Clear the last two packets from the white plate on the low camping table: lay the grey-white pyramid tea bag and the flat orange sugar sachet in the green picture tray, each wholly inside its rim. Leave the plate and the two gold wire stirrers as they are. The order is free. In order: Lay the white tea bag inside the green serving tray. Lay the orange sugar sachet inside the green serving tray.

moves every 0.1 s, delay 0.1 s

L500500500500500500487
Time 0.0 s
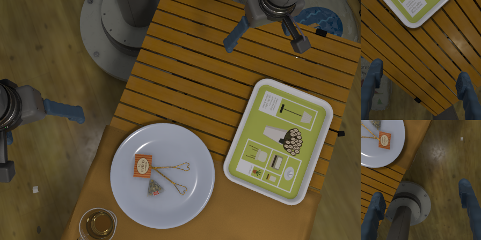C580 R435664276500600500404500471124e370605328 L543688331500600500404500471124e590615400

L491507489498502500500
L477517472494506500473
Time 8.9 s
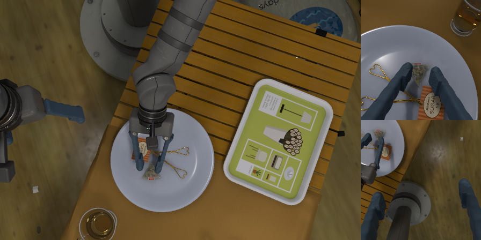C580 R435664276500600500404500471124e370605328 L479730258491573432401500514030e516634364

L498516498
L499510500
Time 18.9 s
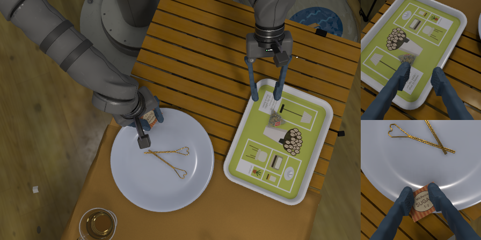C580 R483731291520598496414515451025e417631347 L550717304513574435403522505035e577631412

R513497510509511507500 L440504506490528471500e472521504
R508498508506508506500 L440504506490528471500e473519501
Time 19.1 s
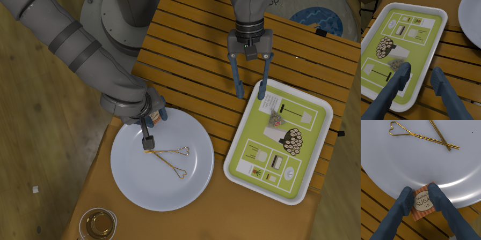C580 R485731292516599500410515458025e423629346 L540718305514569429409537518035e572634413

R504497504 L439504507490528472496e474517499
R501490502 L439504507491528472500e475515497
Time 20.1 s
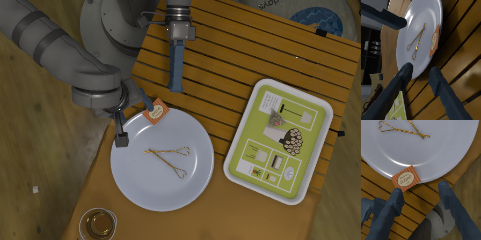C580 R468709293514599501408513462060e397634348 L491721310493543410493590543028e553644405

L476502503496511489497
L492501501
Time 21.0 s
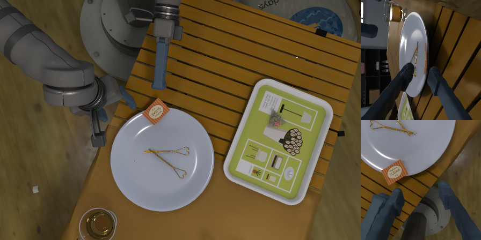C580 R462705293514599502408513462060e392634348 L485722311488540409505591540025e550645403

L495516480500500500497
L496517480
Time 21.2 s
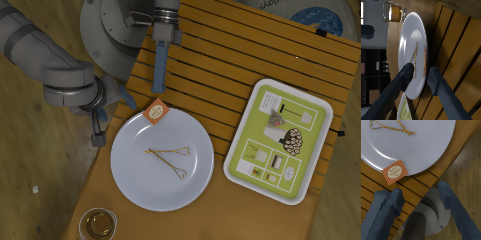C580 R462705293513599502408513462060e392634348 L485725307488540409505592540025e547645401

L496514481
L497511484501500500500
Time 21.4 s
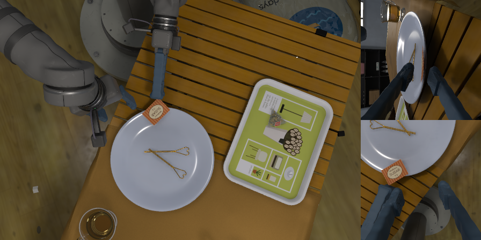C580 R462705293513599502408513462060e392634348 L484727304488540409505592539022e544646398

L498509486
L498507487
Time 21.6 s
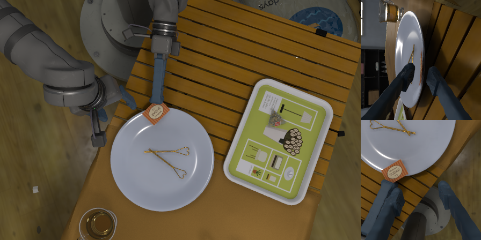C580 R462705293513599502408513462060e392634348 L484729302488540409505592540022e542646396

hold
hold
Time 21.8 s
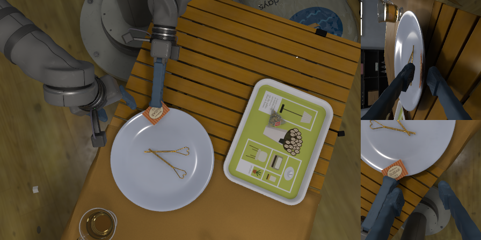C580 R462705293513599502408513462060e392634348 L483729300488540409505591540022e540646395

L500501498
L500500499500500500478
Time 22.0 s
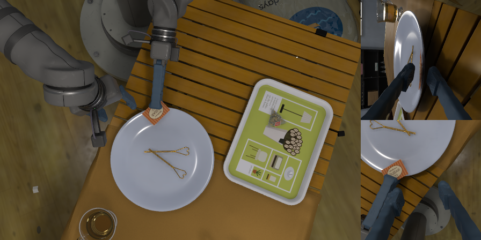C580 R462705293513599502408513462060e392634348 L483730300488541409505591540022e540646394

hold
hold
hold
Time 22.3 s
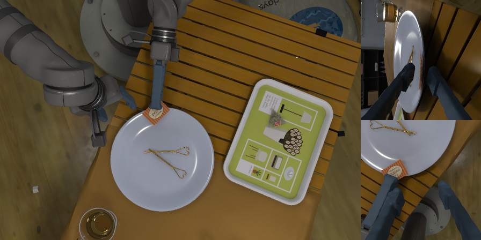C580 R462705293514599502408513462060e392634348 L483730299488541409505591540022e540646394

hold
hold
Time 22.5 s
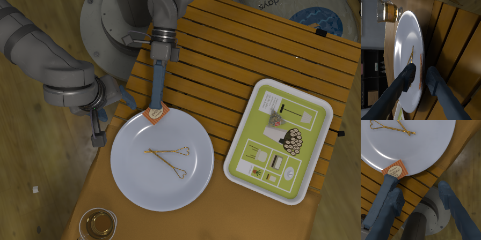C580 R462705293514599502408513462060e392634348 L483730299488541409505591540001e540646394

L500499501
L500493503
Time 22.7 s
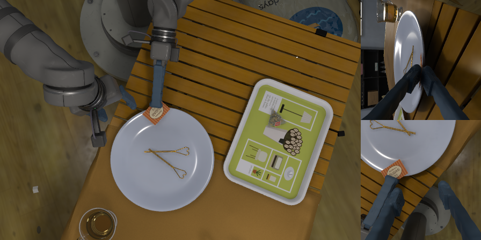C580 R462705293514599502408513462060e392634348 L483730299488541409505591540001e540646394

L501486506
L501481509
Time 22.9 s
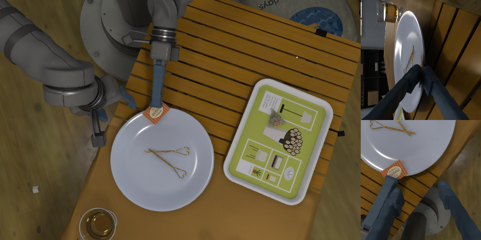C580 R462705293514599502408513462060e392634348 L483729300488541409505591540001e542646395

L502478510
L501477510
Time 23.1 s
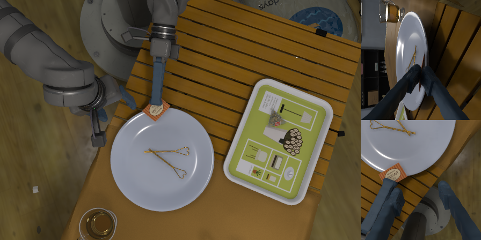C580 R462705293514599502408513462060e392634348 L483725302488541410505591541001e545645397

L502478509
L501484507
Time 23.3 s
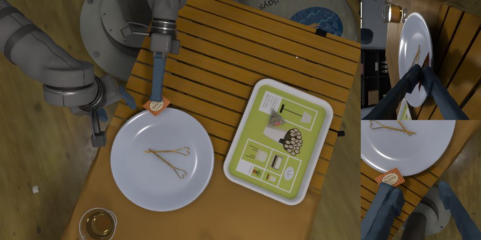C580 R462705293514599502408513462060e392634348 L484722303488541410505591541001e548645399

hold
L500496501
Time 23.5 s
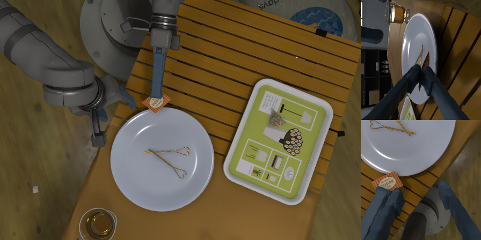C580 R462705293514599502408513462060e392634348 L484719304488541410505591541001e549644400

hold
hold
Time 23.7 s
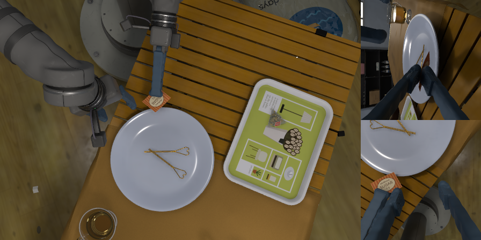C580 R462705293514599502408513462060e392634348 L484719304488541409505591540001e550644400

hold
hold
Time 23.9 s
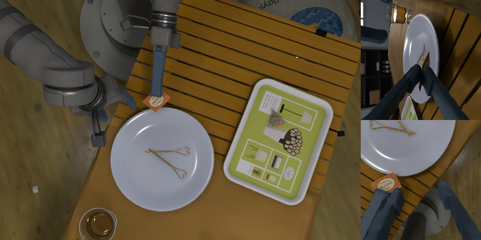C580 R462705293514599502408513462060e392634348 L484719304488541409505591540001e550644400

hold
hold
